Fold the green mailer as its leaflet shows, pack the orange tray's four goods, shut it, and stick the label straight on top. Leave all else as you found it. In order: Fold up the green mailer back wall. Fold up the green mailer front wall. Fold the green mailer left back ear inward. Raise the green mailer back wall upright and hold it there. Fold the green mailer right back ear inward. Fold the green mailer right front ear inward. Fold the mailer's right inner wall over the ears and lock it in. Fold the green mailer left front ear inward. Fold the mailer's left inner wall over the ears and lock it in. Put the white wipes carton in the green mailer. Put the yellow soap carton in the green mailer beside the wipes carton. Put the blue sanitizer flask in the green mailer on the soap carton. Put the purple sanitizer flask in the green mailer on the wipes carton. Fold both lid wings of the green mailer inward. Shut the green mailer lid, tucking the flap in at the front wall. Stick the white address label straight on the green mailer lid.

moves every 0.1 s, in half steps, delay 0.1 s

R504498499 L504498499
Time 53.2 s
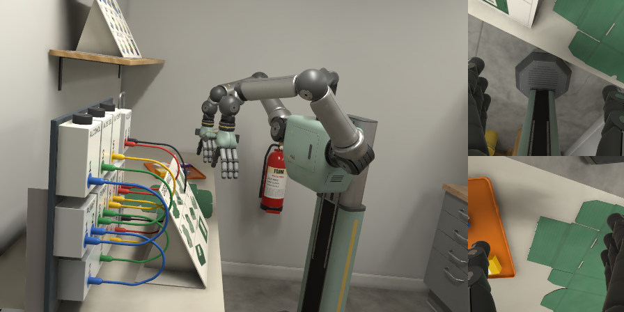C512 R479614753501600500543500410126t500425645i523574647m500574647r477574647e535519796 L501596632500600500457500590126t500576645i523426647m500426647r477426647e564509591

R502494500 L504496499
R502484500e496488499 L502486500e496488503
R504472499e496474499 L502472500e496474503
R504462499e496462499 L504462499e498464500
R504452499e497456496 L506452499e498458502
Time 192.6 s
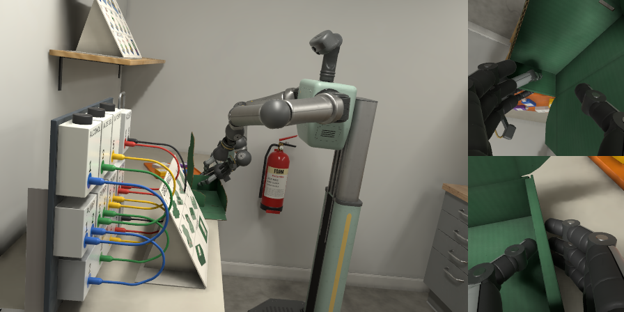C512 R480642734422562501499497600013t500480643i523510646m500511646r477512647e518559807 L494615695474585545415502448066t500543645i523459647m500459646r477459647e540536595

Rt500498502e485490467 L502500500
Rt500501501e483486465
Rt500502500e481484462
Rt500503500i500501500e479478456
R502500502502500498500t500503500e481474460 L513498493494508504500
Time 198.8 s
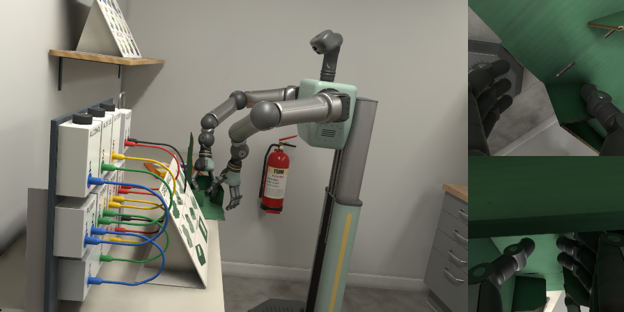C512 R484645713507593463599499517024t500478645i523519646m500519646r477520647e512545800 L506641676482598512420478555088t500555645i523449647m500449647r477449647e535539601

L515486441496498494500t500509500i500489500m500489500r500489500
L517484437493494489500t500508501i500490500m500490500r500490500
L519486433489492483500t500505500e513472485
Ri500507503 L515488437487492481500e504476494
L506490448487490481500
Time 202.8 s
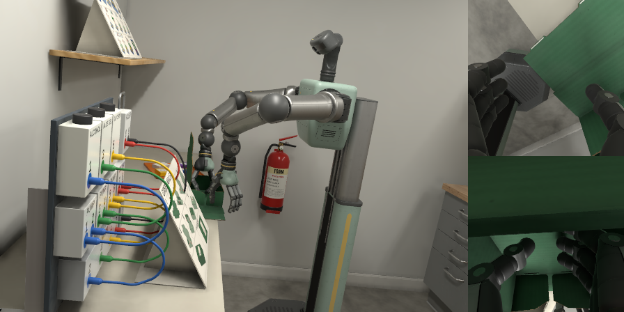C512 R484645713507593463599499517024t500478645i523520647m500519646r477520647e512546800 L512637653498600503416496554085t500554645i523451647m500451647r477451647e546532589

L575510512548440528500t500492500i500504500m500505500r500505500
L565514513550440528500t500491500i500504500m500504500r500504500
L544522507549446520500t500500499i500502500m500502500r500502500
L522530500549454514500t500489499i500508499m500508499r500508499
L508548497548464508500t500501500i500502500m500501500r500501500
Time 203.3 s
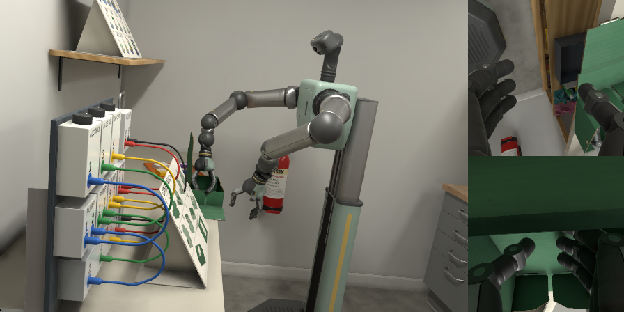C512 R484645713507593464599500517024t500478645i523519647m500519646r477520647e512546800 L528641656467587535406466496071t500547645i523457647m500458647r477458647e585540572

L503570492546472502500t500498500
L501590492546476498500t500499500e477542512
Ri500509502 L502594494544478497500r500499500
L504564498528488500500
L504526502
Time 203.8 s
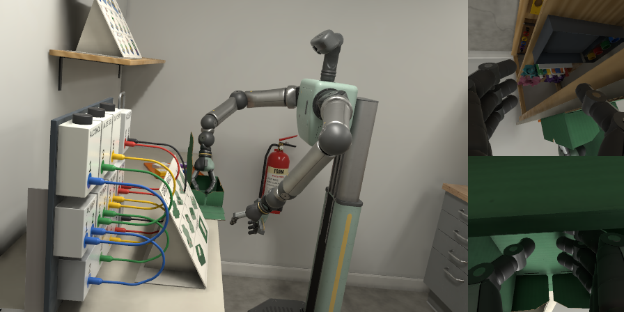C512 R484645713507593463599499517024t500478645i523520647m500519646r477520647e512545800 L528659655456570556411474462066t500543645i523460647m500459647r477459647e584549574

L500504504502500502500
hold
Ri500507504 L500500502
hold
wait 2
L500500504
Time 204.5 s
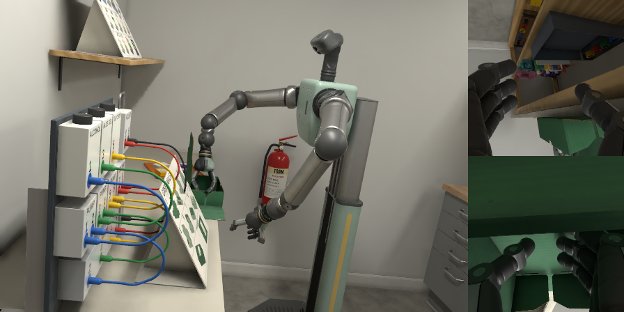C512 R484645713507593463599499517024t500478645i523520646m500519646r477520647e512545800 L528662655454566559412475459066t500543645i523460647m500459647r477459647e583552574

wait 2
Ri500508504 L502498502
hold
L492498499
L474500494500502500500
L459502491
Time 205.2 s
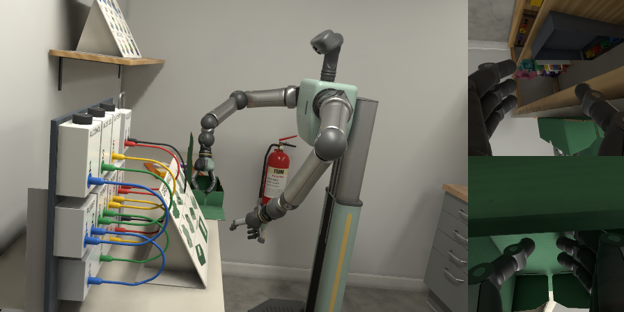C512 R484645713507593463599499517024t500478645i523520647m500519646r477520647e512545800 L528662655454567559412475459066t500543645i523460647m500459647r477459647e583552575

L455502490500504500500
L464488493
L482462497498502500500
L496442500496500500500
Ri500508503 L498436500496500500500
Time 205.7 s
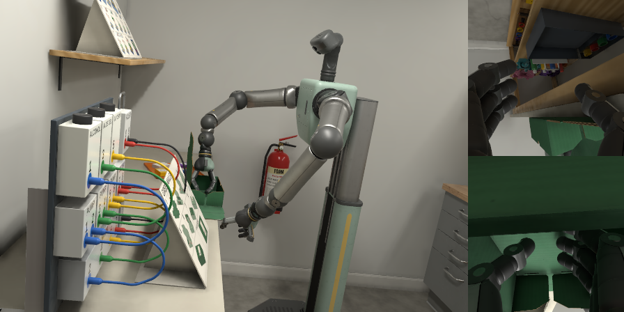C512 R484645713507593464599499517024t500478645i523520647m500519646r477520647e512545800 L518657652456567560411475462066t500543645i523460647m500459647r477459647e582548574

L498438504496500500500
L491438511492498501500
L486442521488496501500
L482444527486496501500
L477448532484496501500e478488502
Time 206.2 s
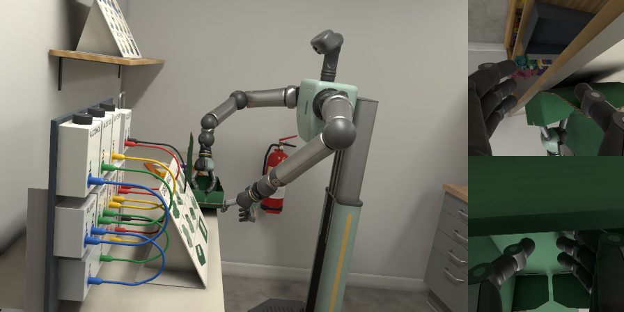C512 R484645713507593464599499517024t500478645i523520647m500519646r477520647e512545800 L516641655454571553412472462065t500542645i523460647m500459647r477459647e587541571

L471454540480494500500t500501500e453494508
L468462548478492500500e433500515
L470474554476492500500e407506529
L473486558472490500500
L477494560470488498500
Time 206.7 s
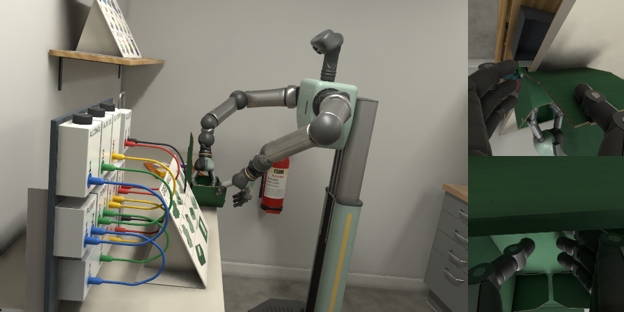C512 R484645713507593464599499517024t500478645i523520647m500519646r477520647e512545800 L509631666451580535415464462066t500543645i523460647m500459647r477459647e567541577

L481500563468486497500
L483510557470484496500
L486514551472482494500
L493510534482486495500e411514609
L499504514492494497500
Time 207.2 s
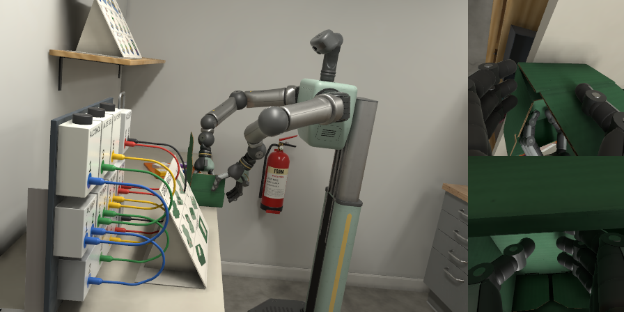C512 R484645713507593463599499517024t500478645i523520647m500519646r477520647e512545800 L504633679451587509418457461066t500543645i523460647m500459647r477459647e535543602

hold
hold
Lt500499500
Ri500508503
hold
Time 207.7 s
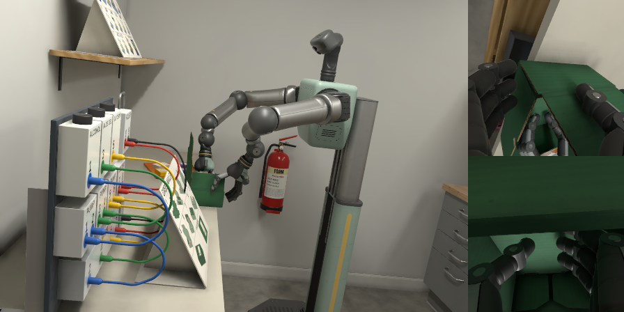C512 R484645713507593463599499517024t500478645i523520647m500519646r477520647e512545800 L504633680451587505419457460067t500544645i523460647m500459647r477459647e531544607

Lt500498500
hold
hold
L496488520489508511500e466490551
L489478541478516518500t500498500e431466609
L478486554474522498500e432436621
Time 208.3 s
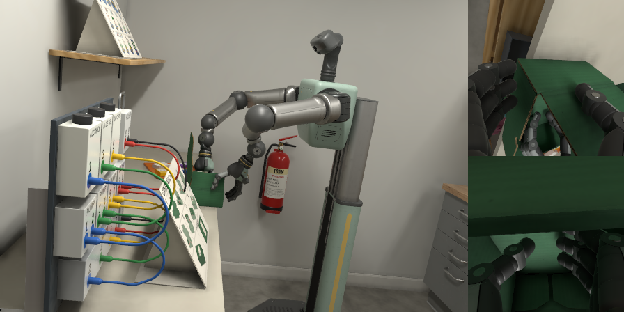C512 R484645713507593464599499517024t500478645i523520646m500519646r477520647e512545800 L503632683446584501420449468066t500543645i523460647m500459647r477459647e524541618

Ri500508503 L474504554472522470500e454424605
L476526530472516444500e472448572
L480540504476508428500
L486550495487500435500
Ri500509503 L492552495496496450500
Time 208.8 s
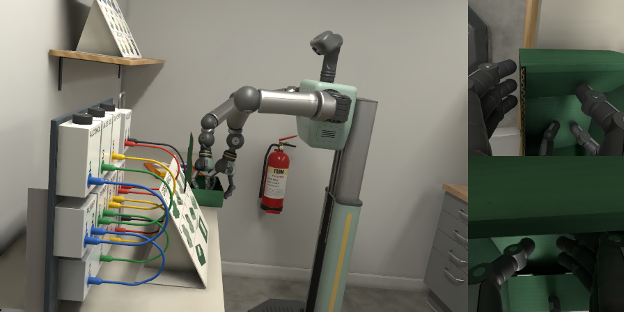C512 R484645713507593463599499517024t500478645i523520646m500519646r477520647e512546800 L498639690489598486402487486066t500543645i523459647m500459647r477459647e516533637

L496536496498498470500
Lt500499501
L502502496500498498500
hold
L504500494500502500500t500498500i500502500m500502500r500502500
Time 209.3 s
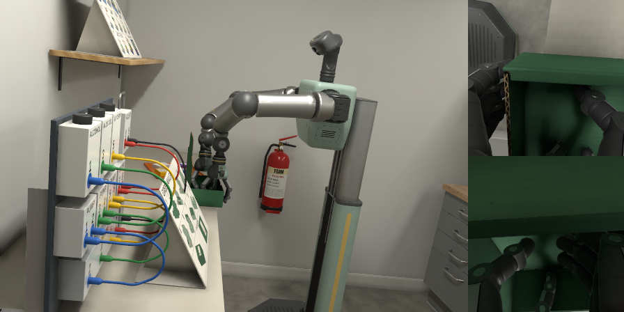C512 R484645713507593463599500517024t500478645i523520646m500519646r477520647e512546800 L498643690502599486401500485066t500542645i523459647m500459647r477459647e516536640

L517500493500516498500t500495500i500505500m500505500r500505500
Ri500508504 L529500490498532496500t500498500i500501500m500501500r500501500
L527500486492548497500t500497500i500501500m500501500r500501500
L520500481488558499500t500497499i500501500m500501500r500501500
L512500481486562501500
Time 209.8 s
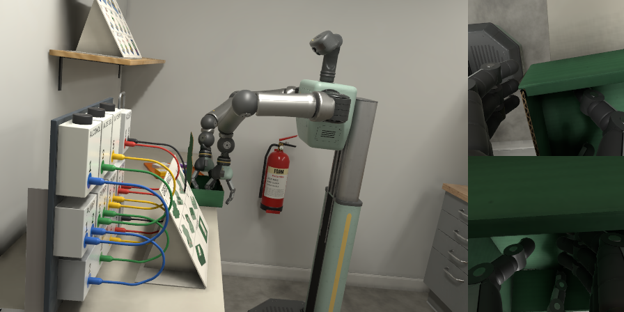C512 R484645713507593463599499517024t500478645i523520646m500519646r477520647e512546800 L502643687499598482401501514062t500541645i523462647m500462647r477461647e516535640

L505500482486562503500e496482522
L501502482487562507500t500497500e497480516
Ri500509503 L500504480491562511500t500497500m500501500e500480504
L497504482491562513500
L493502483491562515500
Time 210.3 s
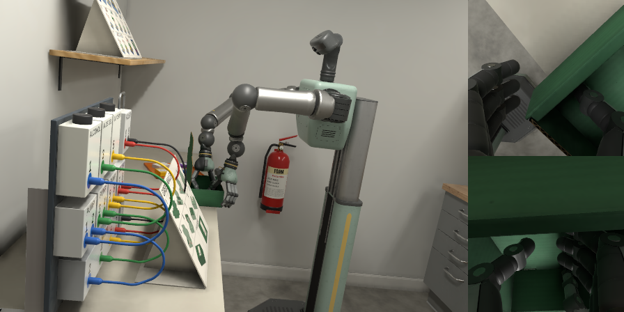C512 R484645713507593463599499517024t500478645i523520647m500519646r477520647e512546800 L502644682476594477430500572060t500540645i523463647m500463647r477462647e515529644

L491502487490560519500e501504484
L489502489490558521500e505522466
L487504489490560523500e512536445
L487504487490554523500e518544427
L493502489493532515500e514532447
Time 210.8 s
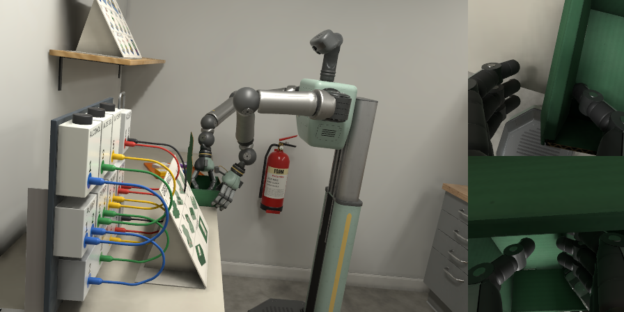C512 R484645713507593463599500517024t500478645i523520647m500519646r477520647e512545800 L498644680451586488475499597059t500540645i523463647m500463647r477462647e517532637

L499502492498512506500
L502502496
hold
Lt500494500i500502500m500502500r500502500
Lt500489498i500505499m500505499r500505499e504508498
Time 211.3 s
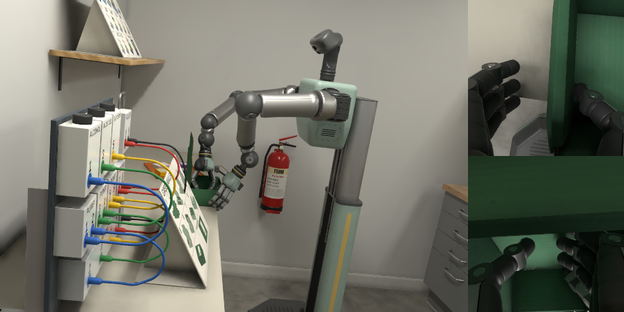C512 R484645713507593463599499517024t500478645i523520647m500519646r477520647e512545800 L497644679446584491484500599059t500540645i523463647m500463647r477462647e519535630

L502502498498500502500t500488498i500506499m500505499r500506499e502516496
Ri500508503 Lt500487498i500506499m500506499r500506499e507522492
L502504496498500502500t500486498i500506500m500506500r500506500
L502504496496500502500t500486498i500506500m500506500r500506500e502516504
L502504496t500485497i500506499m500506499r500506499
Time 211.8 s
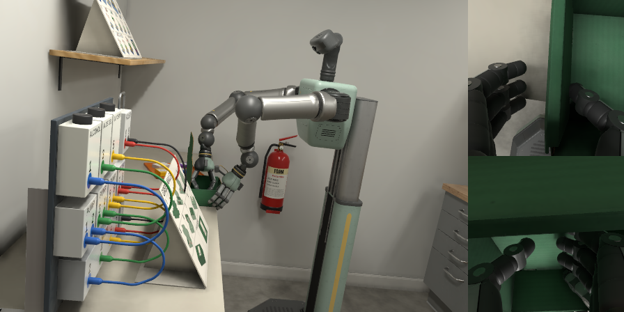C512 R484645713507593463599499517024t500478645i523520647m500519646r477520647e512545800 L497644680446584490485502599043t500533644i523472646m500472646r477472646e519539629

L502504494496500502500t500483496i500506499m500506499r500506499
L502504494t500483496i500505499m500505499r500505499
L502504494494498504500t500482496i500505500m500505500r500505500
Lt500481495i500505499m500504499r500505499
L501506492494498502500t500480494i500505499m500504499r500505499
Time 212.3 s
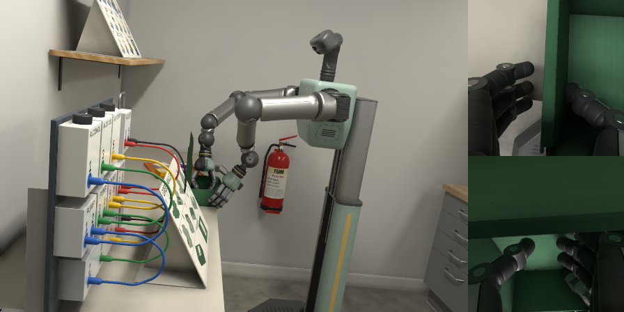C512 R484645713507593463599499517024t500478645i523520647m500519646r477520647e512546800 L497644681445583489485503599032t500529644i523480645m500479645r477479645e519539631

L501506492494498502500t500479494i500505499m500505499r500505499
L501504490494498504500t500479494
L501506490494498504500t500479493i500504499m500505499r500504499
Lt500479492i500504499m500505499r500504499
L501506490494498502500t500479492i500505499m500505499r500505499
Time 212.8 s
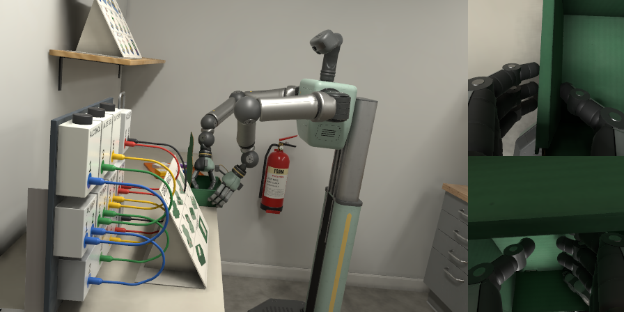C512 R484645713507593463599499517024t500478645i523520647m500519646r477520647e512546800 L497644681445583488485505599018t500522644i523486644m500486643r477485643e518540633

Lt500479492i500505500m500504500r500505500
Lt500479492i500505499m500504500r500504500
Ri500507503 L503504490496498504500t500480491i500507498m500505499r500504499
L503504490t500480491i500508497m500507498r500505498
Lt500482492i500509497m500508497r500507498
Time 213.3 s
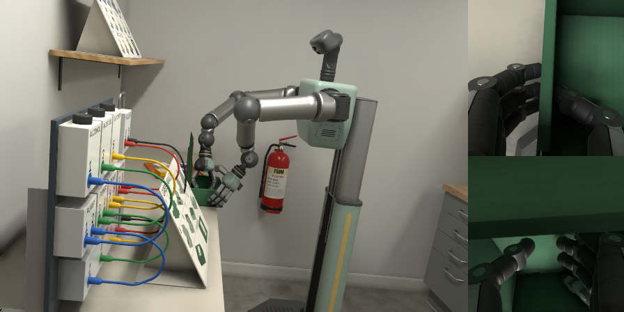C512 R484645713507593463599499517024t500478645i523520647m500519646r477520647e512546800 L496644681445582486484506599005t500513642i523489643m500490643r477491643e518541634

R506506506t500502500i500502502m500499500r500498500
R505466518t500505500i500496500m500496500r500495500 Lt500481491i500509497m500508497
R500422528500500500500i500494500 Lt500480490i500510497m500509497r500507498
R498398524496506496500t500505500i500492499m500496500r500495500 Lt500479490i500511496r500508497
R501404518493514487500t500505500i500493499m500496500r500495500 Lt500479489m500510496r500509497
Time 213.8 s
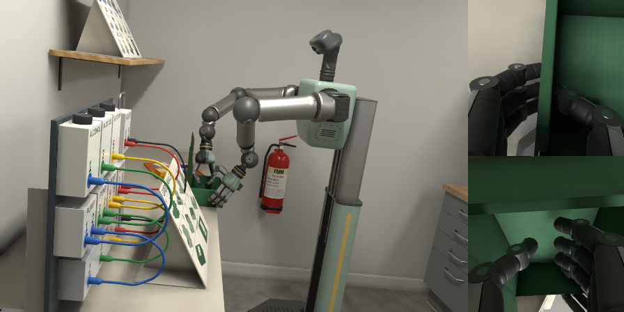C512 R484631718507592462599498515016t500483645i523515647m500516646r477515647e513539807 L496644680444582486485507599004t500512642i523490644m500491644r477491644e518541634

R497424514484532469500t500505500i500494499m500496500r500495500e515482535 Lt500478488i500512495m500511495
R495448510476548452500t500505500i500495500m500496500r500495500e519512536 Lt500477488i500513495m500512495r500510496
R491460507470556445500t500505500i500495500m500496500r500495500e525532540
R491466507468560443500t500505500i500496500m500496500r500495500 Lt500476487i500514495m500513495r500511496
R493474508470558443500t500505500i500495500m500495500r500495500
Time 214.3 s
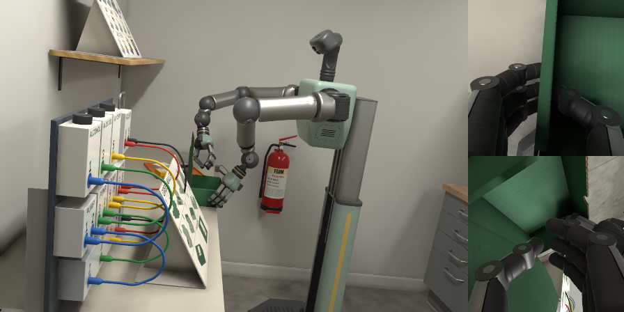C512 R482617720520578440591462481004t500489645i523508647m500511646r477509647e518539816 L497644680444582486485507599003t500512642i523490644m500491644r477491644e518541634

R494480506470558443500t500505500m500495500r500496500
R494488500472556446500m500495500 Lt500475486i500514493m500513494r500512494
R495496492476550450500t500508496i500496498m500496498r500495498
R497502464485536463500t500512494i500493497m500493497r500493497
R500510430494522475500t500506497i500498499m500496498r500498499
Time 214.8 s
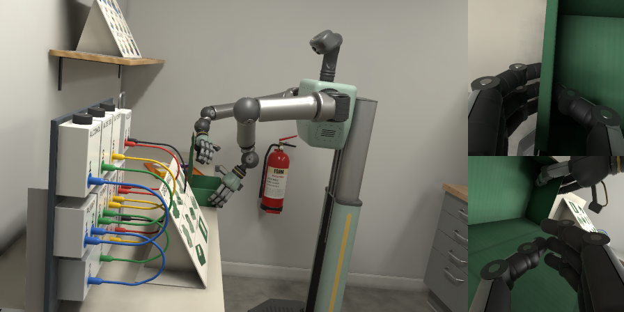C512 R480613719515550415543419460000t500494644i523503646m500508647r477502646e529554826 L497644680444582485485507599003t500512642i523491644m500491644r477492644e518541634

R503516392500516480500t500502500i500501501m500497499r500501501
R506520370499516482500e468540423
R509522364499516482500t500501499m500497499
R510526370501514484500r500501500
R512528377501510490500
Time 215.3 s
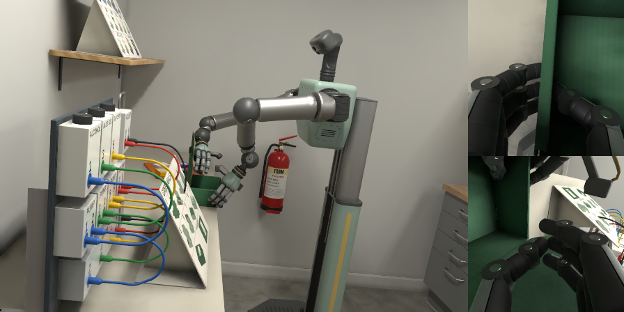C512 R481618684510547412518412456000t500494644i523502646m500508647r477502646e522568805 L497644680444582486485507599003t500512642i523491644m500491644r477492644e518541634

R513532391t500502499
R510526419m500496499
R508520448t500503499
R506510478
R504502494
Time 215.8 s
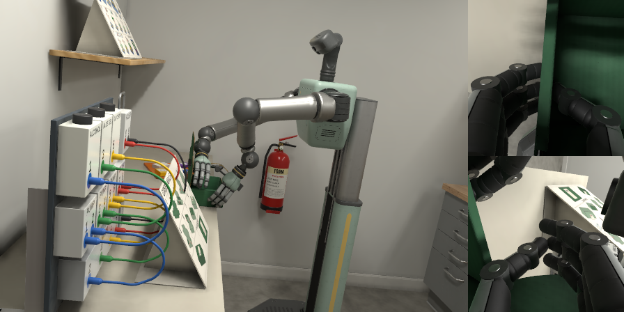C512 R483624665509547412516412455000t500494644i523502646m500508647r477502646e520573789 L497644680444582486485507599003t500512642i523491644m500491644r477492644e518541634

hold
Lt500476487m500514494
hold
R500504500 L502506498
R500510498 L502508498
R502514500 L502510498
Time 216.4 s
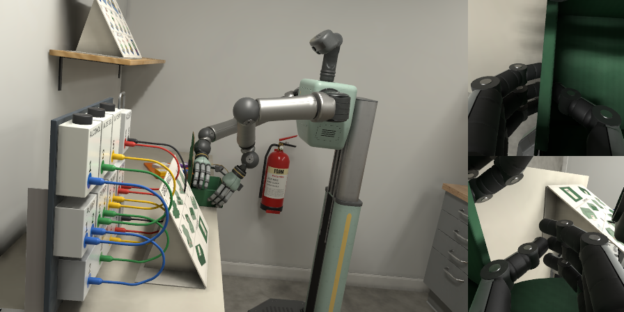C512 R483625665509547412516412455000t500494644i523502646m500508647r477502646e520573789 L497644680444582486485507599003t500512642i523491644m500491644r477492644e518541634

R500514502 L502514498
R500520504t500502499 L502514498
R500526504t500500499m500497498 L502516498t500474484i500512495m500511495r500510496
R500530504m500496498
R498536506t500498500
